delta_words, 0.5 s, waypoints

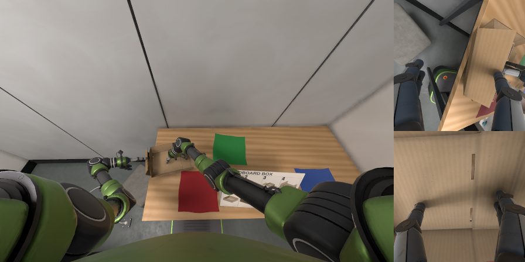R -152 951 381, 1 100 0, 96 -1 27, 126, tips 0 -75 145, 12 74 147, -12 74 147. L -415 884 330, 43 86 25, 83 -49 26, 126, tips 0 76 146, 12 -74 147, -12 -74 147. Base. Camera 967, 0 83 56, 100 0 0

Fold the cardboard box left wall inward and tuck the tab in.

R right 4 down 12 near 4 tipaway 0 close 9t500505502i500496501m500492502 L right 16 away 4 tipaway 0t500496501i500500500m500500500 B500500500
